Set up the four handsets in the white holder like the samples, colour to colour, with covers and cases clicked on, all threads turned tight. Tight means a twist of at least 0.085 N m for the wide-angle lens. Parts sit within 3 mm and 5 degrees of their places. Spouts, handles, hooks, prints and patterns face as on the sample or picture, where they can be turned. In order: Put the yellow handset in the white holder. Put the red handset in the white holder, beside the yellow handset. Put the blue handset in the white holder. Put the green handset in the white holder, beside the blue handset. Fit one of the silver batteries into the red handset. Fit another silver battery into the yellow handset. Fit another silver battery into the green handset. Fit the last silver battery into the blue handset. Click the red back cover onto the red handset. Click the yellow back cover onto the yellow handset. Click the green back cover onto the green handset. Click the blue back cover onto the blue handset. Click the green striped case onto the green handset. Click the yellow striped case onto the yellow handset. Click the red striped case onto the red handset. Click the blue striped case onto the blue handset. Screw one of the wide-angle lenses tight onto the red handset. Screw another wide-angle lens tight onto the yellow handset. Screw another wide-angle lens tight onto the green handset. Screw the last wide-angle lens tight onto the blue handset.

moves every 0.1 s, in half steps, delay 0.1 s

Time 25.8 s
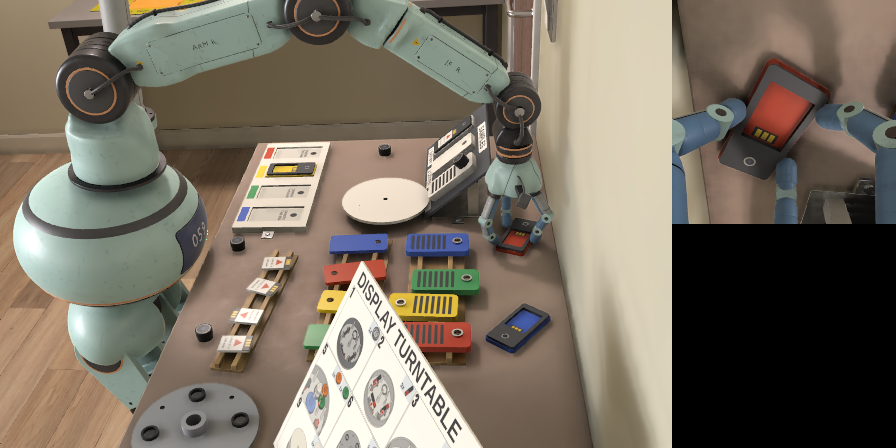C532 R560697551500600500413500549057t500459647i529519646m471519646e486590552

R498460498
R496436492m503494499
R491420484
R487408474
R485404470
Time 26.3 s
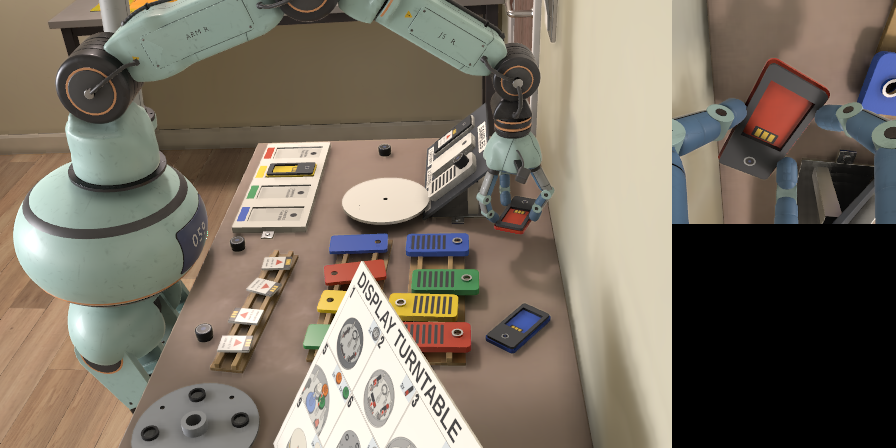C532 R559682548500600500413500549056t500460647i528519646m473519646e483580551

R483402467
R481404467i497494498m501494499
R483404467
R481408471
R468432499500508502500
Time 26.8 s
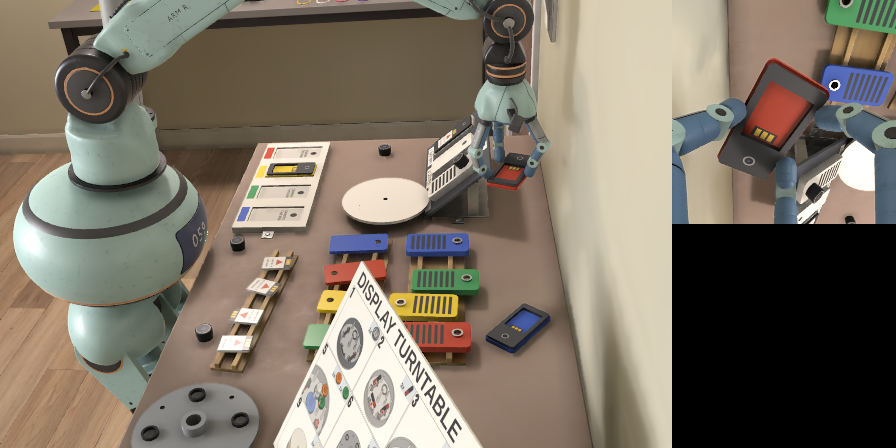C532 R554655539500600500413500549056t500459647i528519646m472518646e474563547

R453462535500514502500i498494499
R444484562498516500500
R438494576500520500500
R435500582500522502500
R433500582500522502500
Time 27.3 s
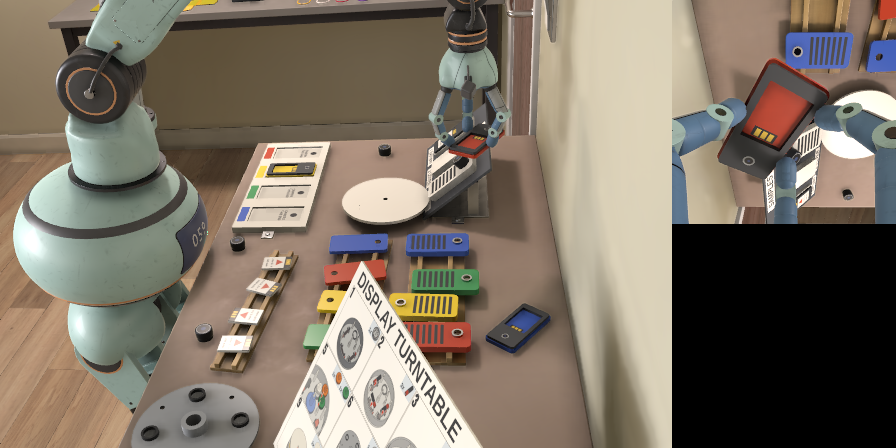C532 R541648550501600500420501560056t500459647i528519646m472518646e462548552

R435500580500520502500
R433500580502522500500
R433500580502522500500i499494499m500494499
R435498580500520502500
R435500582500520502500
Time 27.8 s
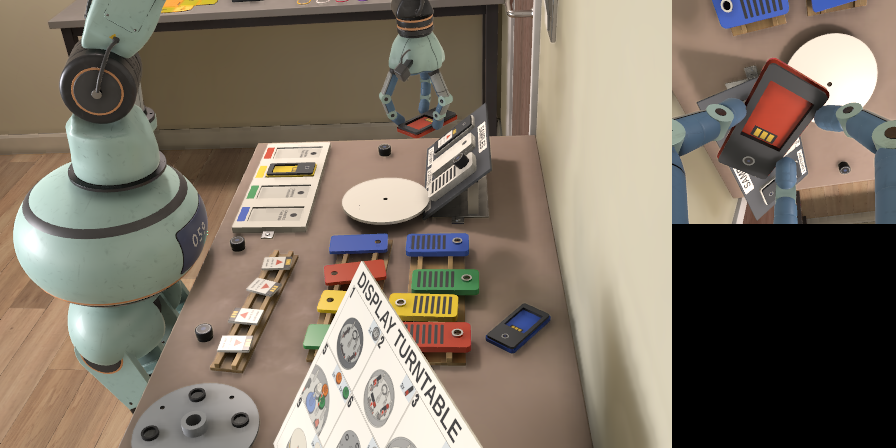C532 R521648574501600500436501577056t500459647i528519646m472518646e451537561

R435500580502522502500
R433500580502522502500
R433500580500522500500
R433500582500522500500t500509498i500493499
R435500580502522502500
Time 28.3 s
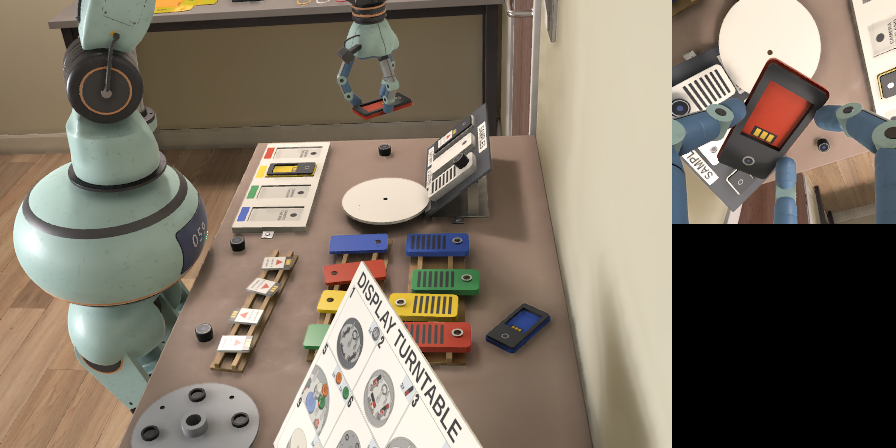C532 R502648596501600499453501588056t500459647i528519646m472518646e441532569

R435504580502522502500
R436512578500522502500
R438528576500522502500
R442542572502522500500
R448556566502522500500
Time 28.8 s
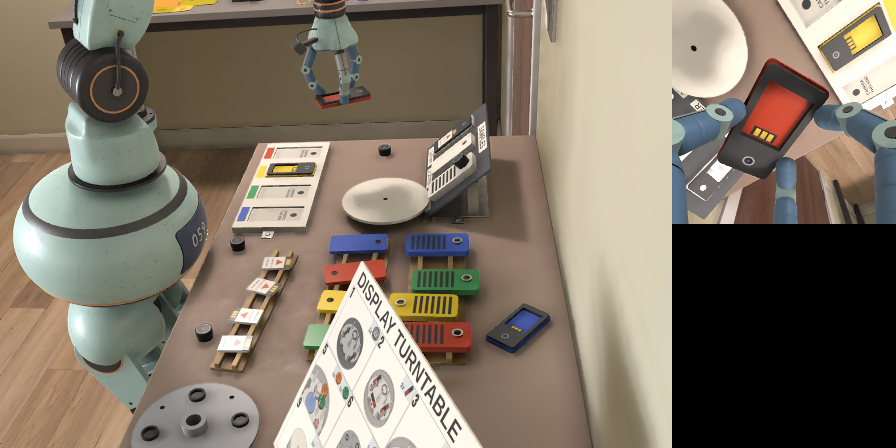C532 R484652618500600499473501596056t500459647i528518646m472518646e435530577

R450566560502522502500
R452570559502520502500
R452570559500520500500
R452570559500522500500
R452570559502522500500
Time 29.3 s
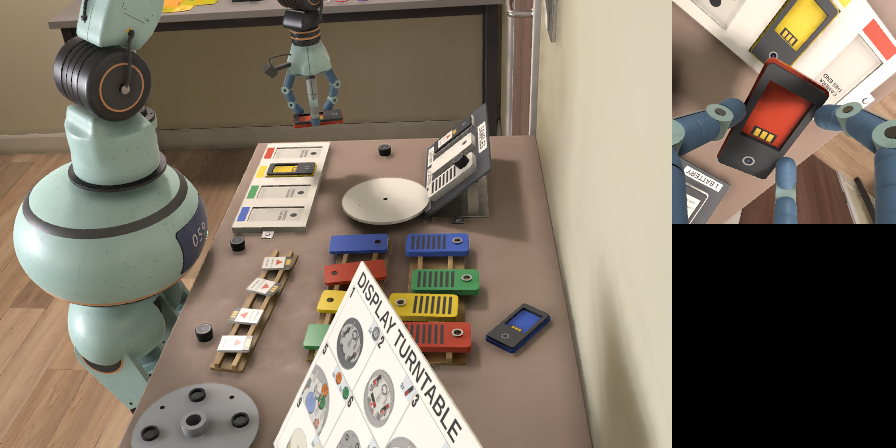C532 R470671635500600499493501600056t500459647i528518646m472518646e438538592

R452568557502520500500
R454564553502520500500
R465550543502516500500
R477534529500510500500
R488518516500506500500
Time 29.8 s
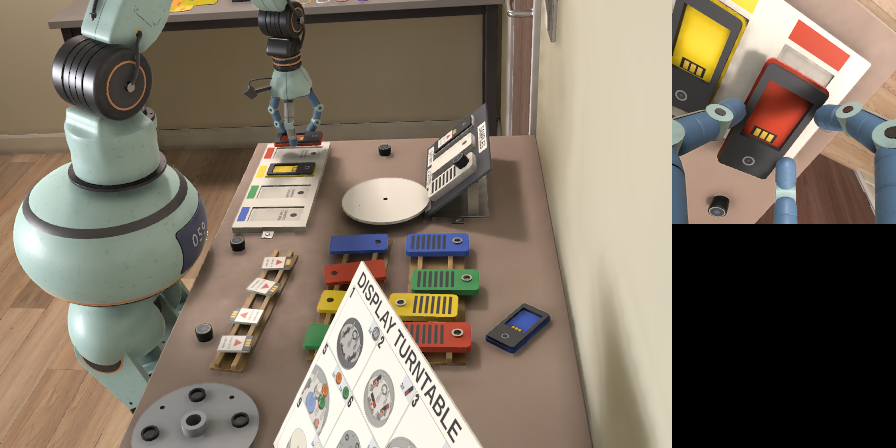C532 R459687649500600500510500599056t500459647i528518646m472518646e440549609

hold
hold
hold
hold
R500514500
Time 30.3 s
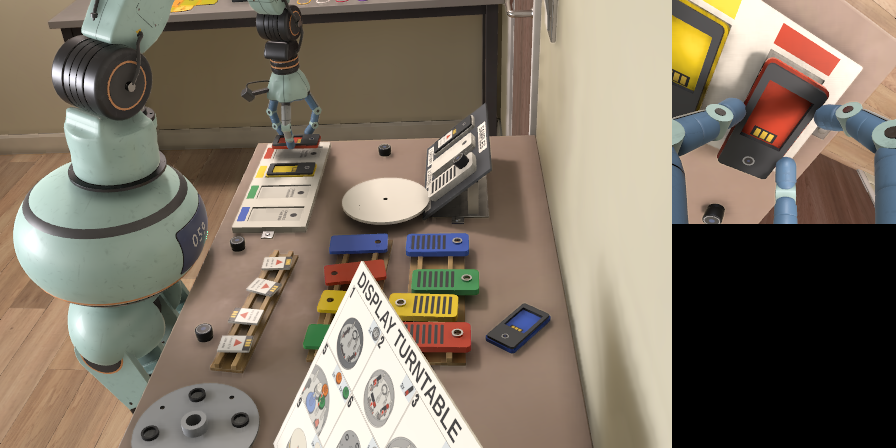C532 R458689650500600500512500599056t500459647i528518646m472518646e439551611

R500530500500498500500
R502530500
R502520500
R500512500500500498500
hold
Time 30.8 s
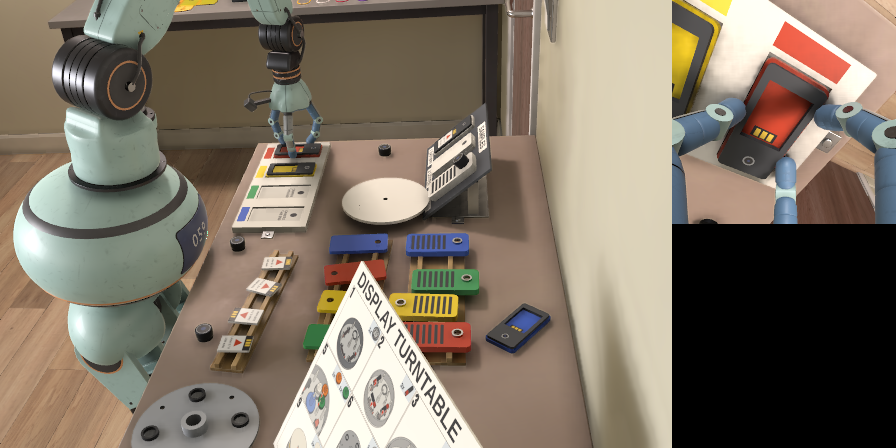C532 R458695650500600500511500599056t500459647i528518646m472518646e441555614

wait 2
Rt500505499i500497500m499497500
Rt500501500i499500500m501500500
Rt500498500i502501500m498501500
Rt500496500i504502500m496502500
Rt500489500i513506500m487507500
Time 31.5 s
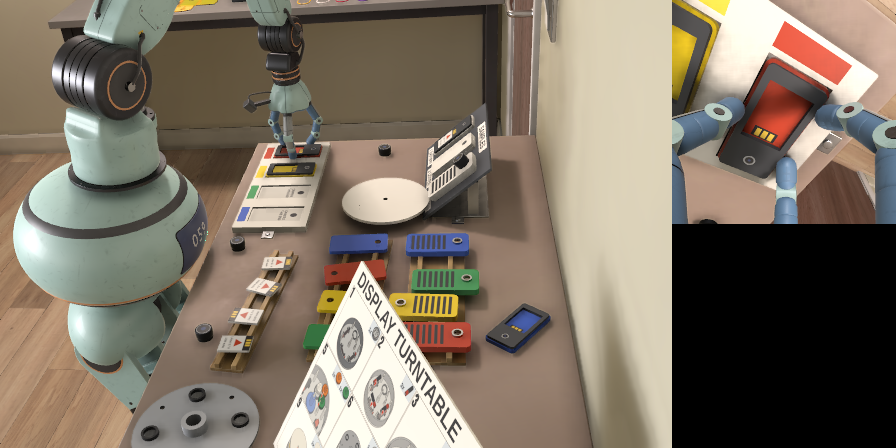C532 R458695650501600500511500599059t500457647i529519646m471519646e441555614

Rt500491500i513506501m487506501
Rt500497499
Ri505502500m495501500
R500496500i504501500
R500488500
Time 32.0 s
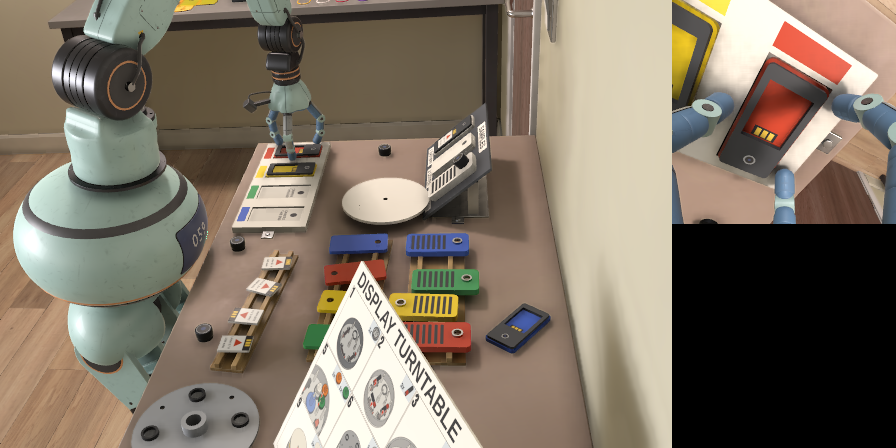C532 R458695650501600500511500599083t500450646i542525647m458525647e441555614

R500478500i501500500
R500470500
R500476500i499500500
R500488500
hold
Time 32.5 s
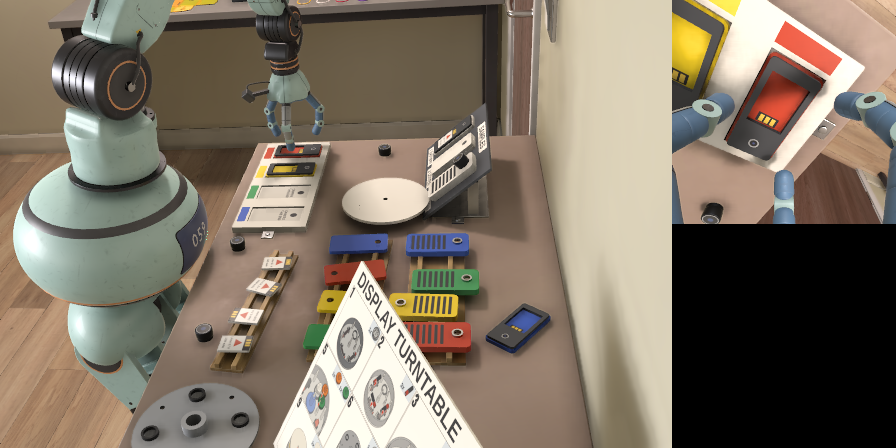C532 R458689650501600500511500599084t500450646i544525647m457525646e439551611

hold
R508486490t500498500i502501500m498501500
R517470477
R529452463
R538446449
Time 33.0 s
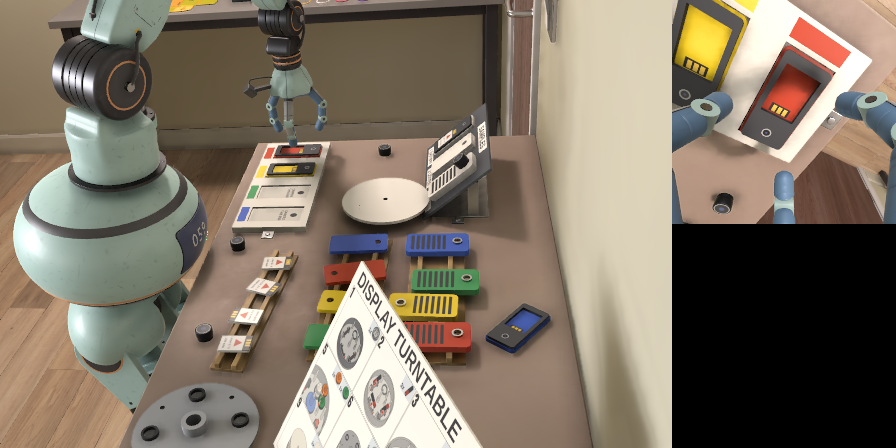C532 R461684646501600500511500599087t500449646i545526647m456525646e439548608

R548460435
R556480426500500502500
R560494424
R556500428
R544500441
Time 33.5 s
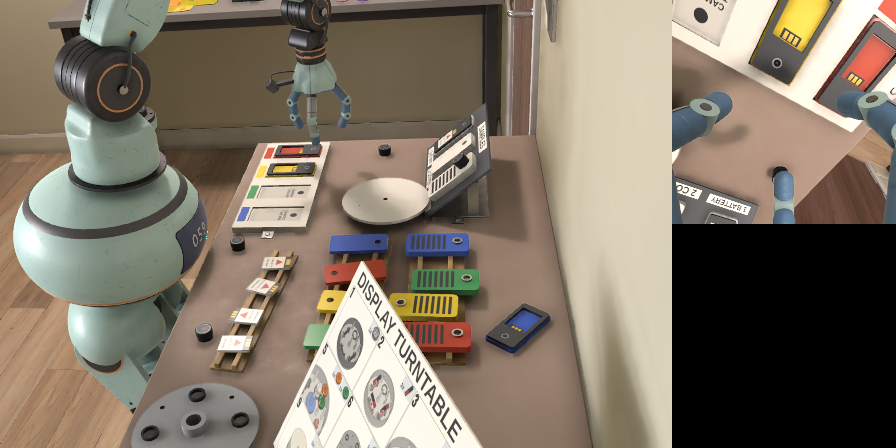C532 R475677628500600500511500599087t500449646i545526647m456526646e443541594

R529500459
R515500480
R506500494
hold
hold
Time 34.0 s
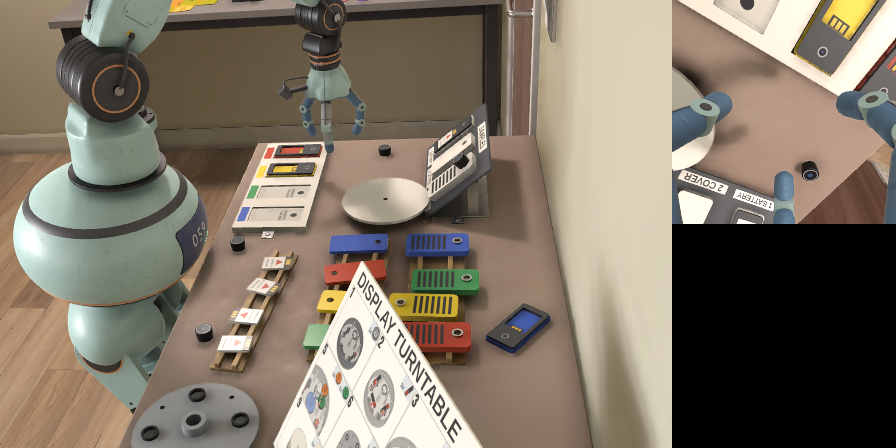C532 R481677620500600500511500599087t500448646i545526647m456526646e447541588

hold
B500498500
B500495500
B500491500
B500487500
B499483500
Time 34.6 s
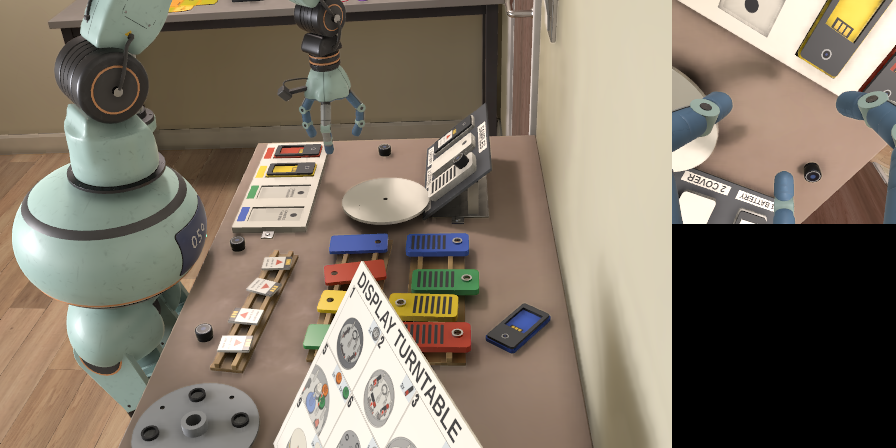C532 R481677619500600500511500599087t500448646i545526647m456526646e446541587

B499480500
B500477501
B500474501
R500500498 B499471500
B499469500
